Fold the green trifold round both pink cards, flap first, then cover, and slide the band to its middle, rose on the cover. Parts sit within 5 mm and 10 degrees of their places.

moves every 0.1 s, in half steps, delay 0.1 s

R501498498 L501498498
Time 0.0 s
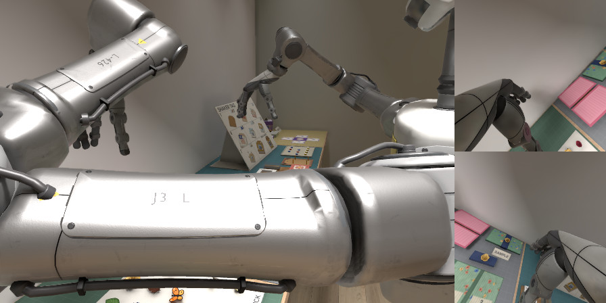C515 R523533488500600500417500556104t509490633i525612635m507613635r489613631e615521506 L441529388500600500583500444104t509510633i525388635m507387635r489387631e452520294

R501496498 L501496498
R501486498e496490501 L501488498e499492502
R501476498e496478501 L501476498e499480502
R501466498e498468500 L501464498e499468502
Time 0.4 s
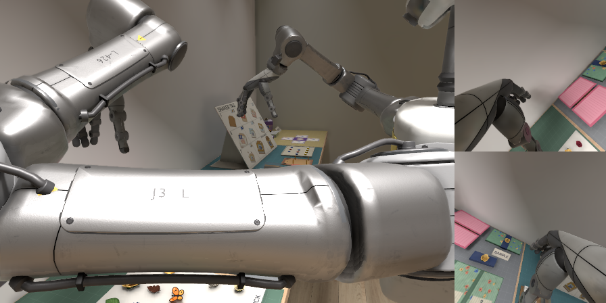C515 R523531488500600500417500556104t509490633i525612635m507613635r489613631e614520506 L441528388500600500583500444104t509510633i525388635m507387635r489387631e452519294

R501456498e496460501 L501456498e499460502
R502446500e494454499 L502448500e499452504
R501440498e492450500 L501440498e499450506
R501446498e494454499 L501446498e499454504
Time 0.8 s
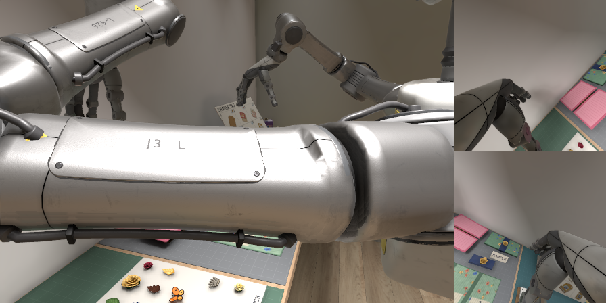C515 R523521488500600500417500556104t509490633i525612635m507613635r489613631e614512506 L441518388500600500583500444104t509510633i525388635m507387635r489387631e452510294

R501454498e496460501 L501454498e499458504
R501456498e496460501 L501456498e499460502
R501452498e496456501 L502452500e499456502
R501452498e496456501 L501452498e499456502
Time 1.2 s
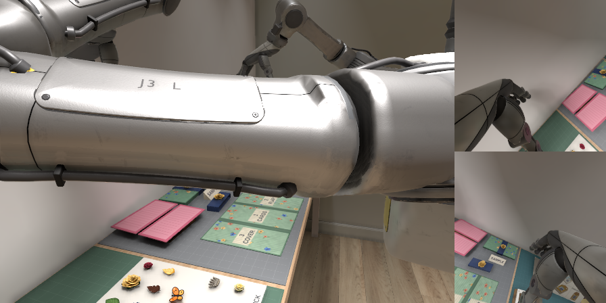C515 R523511488500600500417500556104t509490633i525612635m507613635r489613631e614502506 L441508388500600500583500444104t509510633i525388635m507387635r489387631e452500294

R501454498e498456500 L503454497e499456502
R501456498e498458500 L503456497e499458502
R501452498e496456501 L501452498e499456502
R501450498e496456501 L501450498e499456504
